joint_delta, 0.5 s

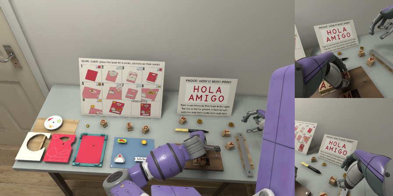R joints 129 62 -135 103 84 -6 43, 544 -211 130, 6 49 -87, 98 14 14, 36, tips 15 21 125, 24 72 125, 6 72 125, -10 41 66. L joints 55 30 -58 116 19 -69 75, 459 -18 52, -2 -42 -91, -100 0 2, 22, tips 14 -28 125, 24 -65 125, 7 -65 126, -10 -43 56. Torso joints 458. Base. Camera -17 260 894, 67 -1 -74, 4 -100 5

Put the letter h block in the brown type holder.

R500500500499501500499501t500499500m500500500r500500500 L498499498482505507492485t502487497i499506499m499507497r500500500
